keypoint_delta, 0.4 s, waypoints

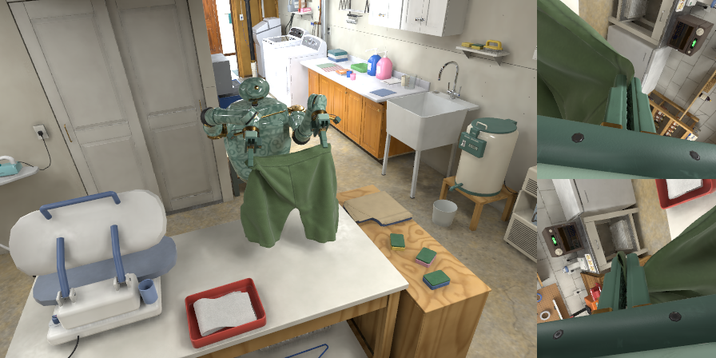R -122 637 1192, -4 63 -77, -15 76 63, 4. L 181 621 1279, 5 60 -80, 15 -79 -59, 3. Base. Camera 1162, -4 51 86, 100 8 0

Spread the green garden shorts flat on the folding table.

R499536500500502503501496497 L500536500499503503500496498 B500500500
